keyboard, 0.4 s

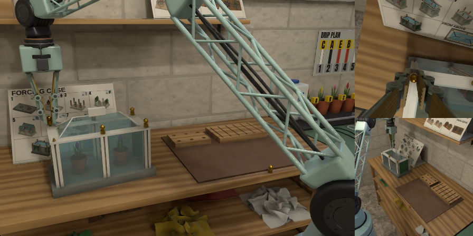R -442 330 994, 0 100 0, 90 0 44, 15. Camera 550, 0 32 95, 100 -1 0

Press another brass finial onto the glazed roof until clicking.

> f9 x15
